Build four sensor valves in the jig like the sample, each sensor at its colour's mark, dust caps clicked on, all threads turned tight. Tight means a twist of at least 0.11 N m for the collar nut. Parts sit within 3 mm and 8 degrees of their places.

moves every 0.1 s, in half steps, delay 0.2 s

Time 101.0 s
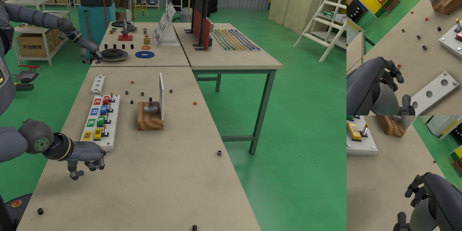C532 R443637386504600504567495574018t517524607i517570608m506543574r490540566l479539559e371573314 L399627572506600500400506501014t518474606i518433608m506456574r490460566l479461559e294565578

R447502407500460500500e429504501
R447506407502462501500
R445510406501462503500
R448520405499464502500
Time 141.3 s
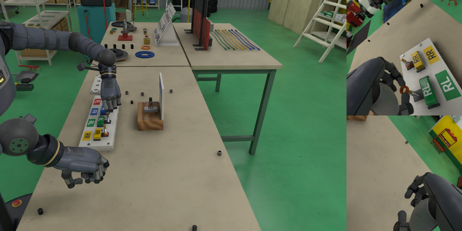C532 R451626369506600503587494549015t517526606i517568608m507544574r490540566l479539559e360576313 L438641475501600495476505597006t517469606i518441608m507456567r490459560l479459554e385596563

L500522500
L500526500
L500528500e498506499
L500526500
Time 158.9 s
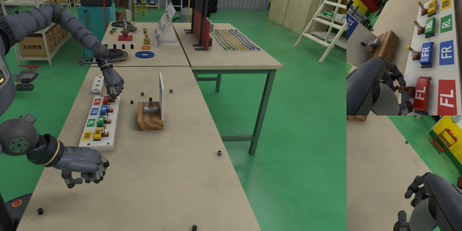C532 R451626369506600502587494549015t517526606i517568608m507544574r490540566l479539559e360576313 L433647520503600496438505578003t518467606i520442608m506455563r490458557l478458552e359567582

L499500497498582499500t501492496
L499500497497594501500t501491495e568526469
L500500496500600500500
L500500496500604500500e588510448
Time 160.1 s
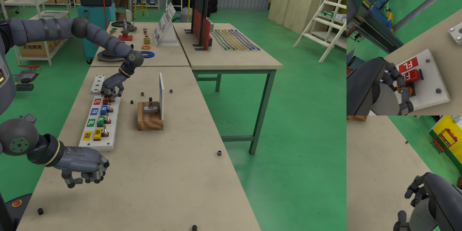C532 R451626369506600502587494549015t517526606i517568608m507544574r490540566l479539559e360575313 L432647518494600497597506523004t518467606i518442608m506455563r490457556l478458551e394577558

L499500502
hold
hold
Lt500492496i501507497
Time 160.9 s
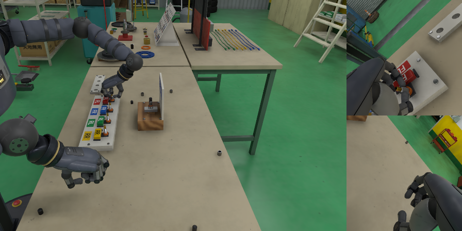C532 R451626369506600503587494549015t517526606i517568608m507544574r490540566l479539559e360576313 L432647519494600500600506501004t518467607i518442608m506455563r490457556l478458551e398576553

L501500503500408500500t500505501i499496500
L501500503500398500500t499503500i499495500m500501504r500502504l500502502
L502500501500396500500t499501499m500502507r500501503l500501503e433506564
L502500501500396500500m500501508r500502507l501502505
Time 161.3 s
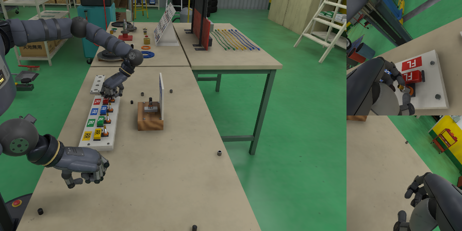C532 R451626369506600503587494549015t517526606i517568608m507544574r490540566l479539559e360576313 L433647519495600497583506555010t518472607i518438608m506455563r490457556l478458551e393577560

L501498503498396499500m500500506r500500504l500501503e420490561
L501498503499396497500m500500505r500500504
L501498503499398497500m500500502r500500502l500500502
L499500502498402499500m500500502r500500502e421480541
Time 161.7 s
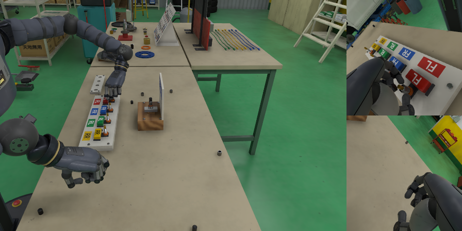C532 R451626369506600503587494549015t517526606i517568608m507544574r490540566l479539559e360576313 L433647519498600495513505599011t518472606i517434608m506457572r490458563l478460556e373576576

L499500502501406498500
L499498502501422498500r500501501l500500502
L498498499499442497500r500501501
L498498499498454499500e490464501
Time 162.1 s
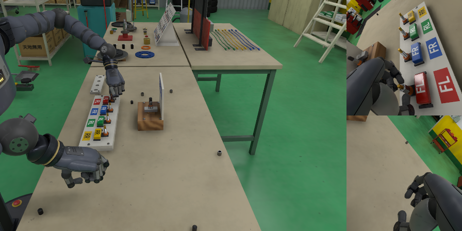C532 R451626369506600502587494549015t517526606i517568608m507544574r490540566l479539559e360576313 L433648520502600496454504588011t518472606i517434608m506457574r490459564l478460558e362573581

L498500499500456500500r500501501l501501501e497468498
L500500500500456500500r500500501
L498500499500456500500
L497498501500454500500
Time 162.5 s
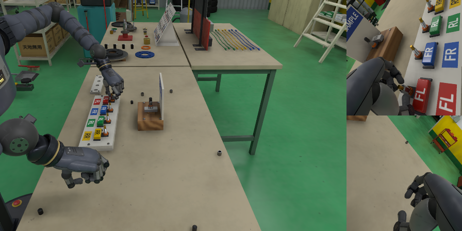C532 R451626369506600502587494549015t517526606i517568608m507544574r490540566l479539559e360577313 L433648520504600497423505564011t518472606i517434608m506457574r490460566l479461560e358565582

L499500502500454500500
L501500503500454500500
L501500503500442500500
L500500500500424500500
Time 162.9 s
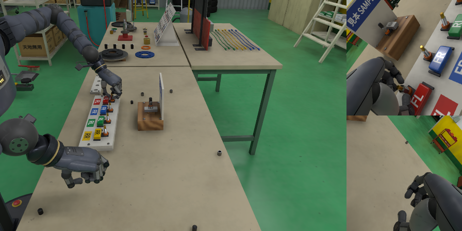C532 R451626369506600502587494549015t517526606i517568608m507544574r490540566l479539559e360577313 L433647520504600498408505539011t518472606i517434608m506457574r490460566l479461560e356568583

L500500500501408498500e552530480
L500500500501400498500
L499500497502398501500e597522452
L498500496502396501500
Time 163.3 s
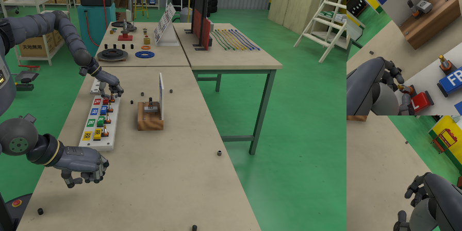C532 R450626369506600502587494549015t517526606i517568608m507544574r490540566l479539559e360576313 L433647521506600501404505473011t518472606i517434608m506457574r490460566l479461560e365577580

L498500499502402501500e591522439
L497502498502420501500
L498500499502446504500
L497500501502472504500
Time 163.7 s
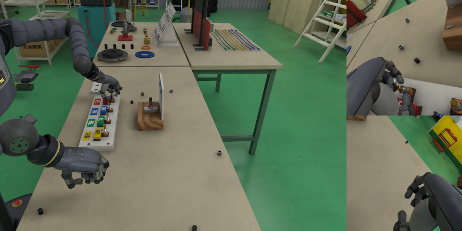C532 R451626369506600502587494549015t517526606i517568608m507544574r490540566l479539559e360576313 L433647520505600503438505422011t518472606i517434608m506457574r490460566l479461560e380581571

hold
hold
hold
L500500500500502500500t500495500i501505500
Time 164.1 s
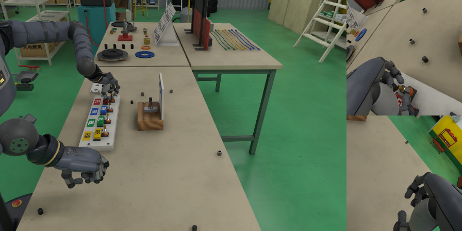C532 R451626369506600502587494549015t517526606i517568608m507544574r490540566l479539559e360576313 L432647520502600505453506412011t518472606i517434608m506457574r490460566l479461560e385583566

hold
L500500500i501505500
L500500500500502500500t500498500i500505500
L500502500500522500500i500505500
L500502500500548500500t500502499i500501499
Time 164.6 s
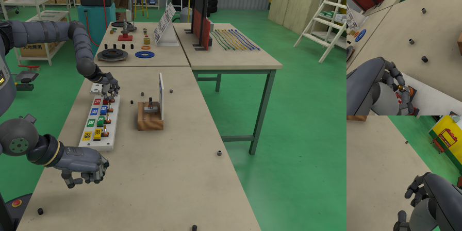C532 R451626369506600503587494549015t517526606i517568608m507544574r490540566l479539559e360576313 L432647520503600505452506412005t518468606i518439608m506457574r490460566l479461560e385583566

L502500501500574500500t500498498i501504497m500500499r500500498l500499498e443472547
L501500503498592499500t501494496i502507495m500500497r500500497l501500497
L499500502498602499500t501492496l501500497
L502500501498604499500t500491496i501509496m500500497r500500497l501500497e404472549
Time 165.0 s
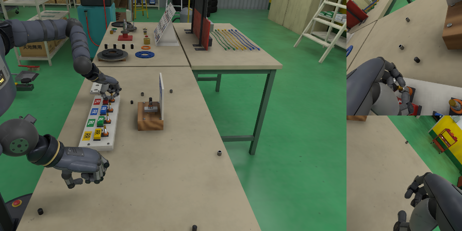C532 R451626369506600503587494549015t517526606i517568608m507544574r490540566l479539559e360576313 L433647520504600504427506432005t518469606i518441608m506457574r490460566l479461560e379580572

L502500501498600499500m500500497r500500497
L502500501498596499500m500500497l500500498
L502500501498580499500m500500497r500500497l500500498e466464510
L502500501498560499500
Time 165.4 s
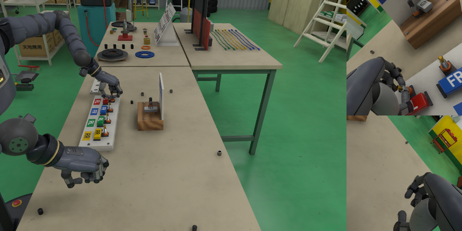C532 R450626369506600503587494549015t517526606i517568608m507544574r490540566l479539559e360576313 L433647520505600500400505508004t518467606i518441608m506456569r490460561l479461555e358573583

L503500499498548499500m500500497r500499497l500499498
L503500499497546501500
L502500501500544500500m500500497l500499498
L503500502501540498500m500499498r499499498
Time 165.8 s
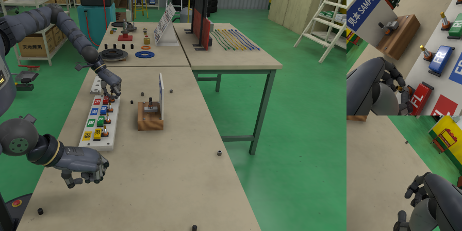C532 R451626369506600503587494549015t517526606i517568608m507544574r490540566l479539559e360577313 L433647520505600498411505546003t517467606i518441608m506456567r490460559l479460554e357567583

L503500499500538500500e503518502
L503500499500538500500
L500502500498540499500m500499499r500498499l500499499e493552507
L501500498498542499500e501552503
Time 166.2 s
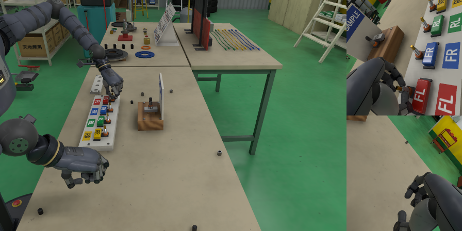C532 R451626369506600503587494549015t517526606i517568608m507544574r490540566l479539559e360576313 L433647520503600496431505573004t517467607i518442608m506456563r490458556l478459552e359565582

L499500497499558502500
L499500497500582500500
L500502496500598500500
L500502496500604500500
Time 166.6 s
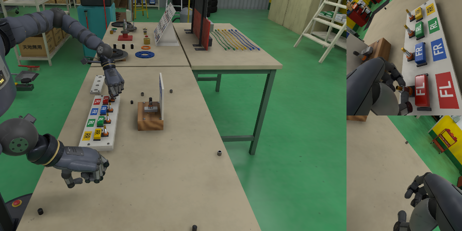C532 R451626369506600502587494549015t517526606i517568608m507544574r490540566l479539559e360577313 L433647520502600495464505593004t517467607i518442608m506455563r490457556l478458551e363575581

L499500497500604500500e587514450
L498500496500604500500
L498500496502604501500
L497502498502606501500t502491495e578496433
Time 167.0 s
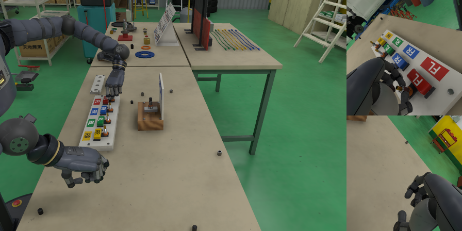C532 R451626369506600502587494549015t517526606i517568608m507544574r490540566l479539559e360577313 L433647519499600494528506596004t517467607i518442608m506455563r490457556l478458551e375579574

L498500499502606501500e572484432
L497500501503604499500e559478438
L497500501503590499500
L497500501504572500500
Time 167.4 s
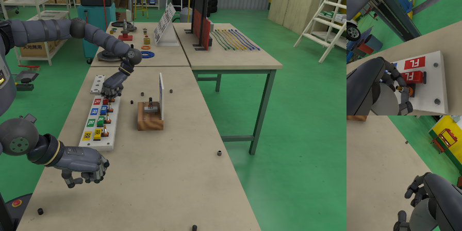C532 R451626369506600502587494549015t517526606i517568608m507544574r490540566l479539559e360576313 L433647519495600495587507549004t517467607i518442608m506455563r490457556l478458551e391579561

L498502503504546500500
hold
hold
hold
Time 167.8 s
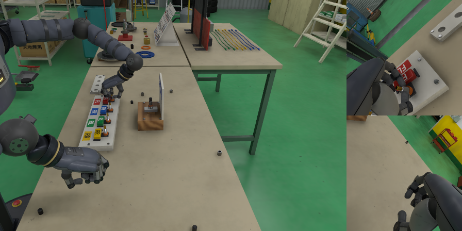C532 R451626369506600503587494549015t517526606i517568608m507544574r490540566l479539559e360576313 L432647519494600499600506498004t517467607i518442608m506455563r490457556l478458551e398577553

hold
L499500502500500500500
hold
hold
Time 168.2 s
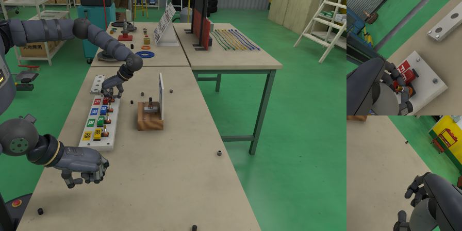C532 R451626369506600503587494549015t517526606i517568608m507544574r490540566l479539559e360576313 L432648519494600500600506498004t517467607i518442608m506455563r490457556l478458551e398577553

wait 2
Lt501494497i501505498
L499500502500494500500t500499499i500501499
L500500500500476500500t500501500i500499500
L502500501500454500500t500503501i500498500e487502518
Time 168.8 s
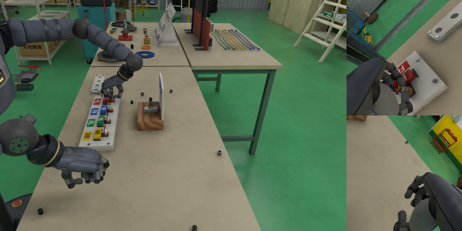C532 R451626369506600503587494549015t517526606i517568608m507544574r490540566l479539559e360576313 L432648519494600500600506498004t517467607i518442608m506455563r490457556l478458551e398577553

L502500501500428500500t500504500i500497500
L502498501500408500500t500506501i499494499m500500501r500501501l500500501e455506550
L502500501500398500500t500503500i499495500m500501505r500502504l500501504
L501500503500396500500t500501500m500502507r500501503l500501503e436500562
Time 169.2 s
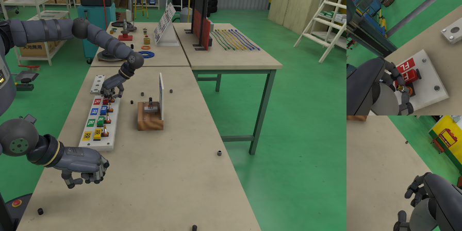C532 R451626369506600503587494549015t517526606i517568608m507544574r490540566l479539559e360576313 L432648519494600498592506538008t517470607i518439608m506455563r490457556l478458551e392578560

L501500503498396499500t500499499m500502508r500502506l501502505
L502498501498396499500m500500506r500501504l500500503
L500498500498396499500m500500504l500500503e413488557
L499500502499398497500r500500502l500500502
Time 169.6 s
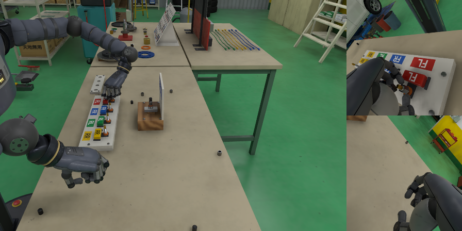C532 R451626369506600503587494549015t517526606i517568608m507544574r490540566l479539559e360576313 L433648519496600496549506587012t517472607i517435608m506457570r490459560l478460554e382578570

L499498502501404498500m500500502r500500502
Re500502500 L499498502500410500500r500500502e436474529
L499498502498424499500r500500502l501500501
L500498500499440497500e477460507
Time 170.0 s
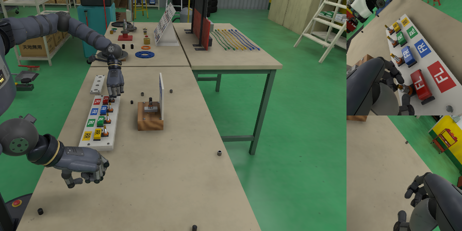C532 R451626369506600503587494549015t517526606i517568608m507544574r490540566l479539559e360576313 L433648520500600495477505597011t517472606i517434608m506457574r490460564l478460558e365575580

L500500500501450498500
L500500500500454500500l500501501
L496500500500456500500e489488503
L498498499500456500500
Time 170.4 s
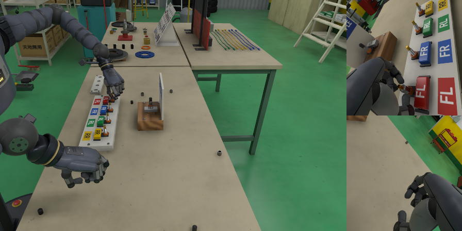C532 R451626369506600503587494549015t517526606i517568608m507544574r490540566l479539559e360576313 L433647520503600496435505576011t517472606i517434608m506457574r490460566l479460559e359567582

L499500502500454500500
L501500503500452500500
L501500503500450500500
L500500500500440500500
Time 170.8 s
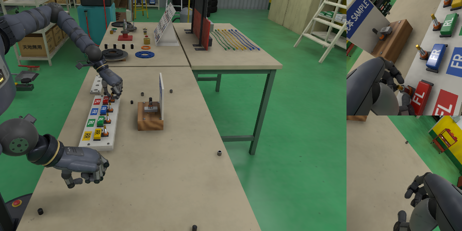C532 R451626369506600503587494549015t517526606i517568608m507544574r490540566l479539559e360576313 L433648520504600497414505551011t517472606i517434608m506457574r490460566l478461560e356567583

Re498500499 L500500500501422498500e530530490
L500500500501408498500
L500498500500400500500
L498500499500396500500e594526454
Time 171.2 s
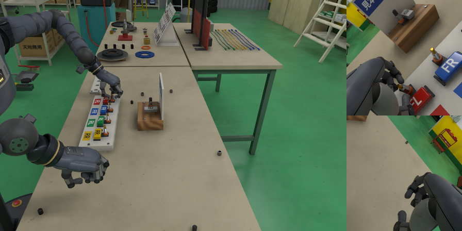C532 R451626369506600502587494549015t517526606i517568608m507544574r490540566l479539559e360576313 L433648520505600499400505508011t517472606i517434608m506457574r490460566l478461560e358574583

L498502499502396501500
L498500499503406502500e590522440
L497500498503422502500
L499500497502446501500
